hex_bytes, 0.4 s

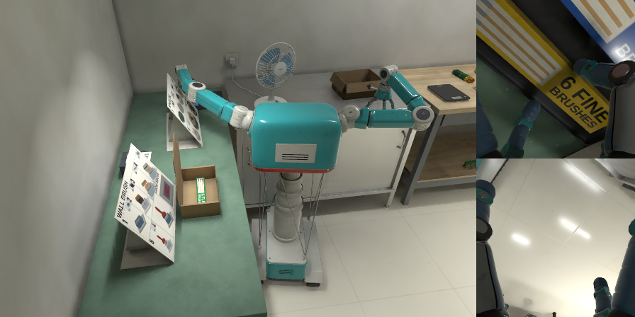R 744 910 1618, 1 100 2, 100 0 -7, 126, tips 0 -73 123, 94 0 110, 0 72 123, -94 0 110. L -378 1017 1994, -7 99 12, 99 5 12, 50, tips 0 31 123, 96 0 108, 0 -32 123, -92 0 112. Base. Camera 1045, -1 60 80, 100 2 0

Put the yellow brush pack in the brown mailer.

8008008008008008000008008008008008008008008008008008008007FB80A88A8008008009BE800800800800800800800800800800800800800800800
